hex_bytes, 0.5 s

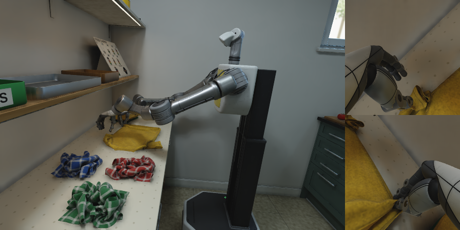R -359 491 1432, -10 99 -1, -90 -10 -42, 0, tips 17 42 135, 26 54 136, 5 52 136, -11 52 131. L -400 439 1179, -13 99 1, 95 13 -27, 44, tips 14 -21 134, 25 -80 135, 7 -80 135, -11 -81 131. Base. Camera 1313, 2 26 97, 100 -7 0

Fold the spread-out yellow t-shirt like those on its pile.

7FC7FF801800800800FED8008008008008008008008008008008008007E27B48148008008009617FF7E8801800800800800800800800800800800800800
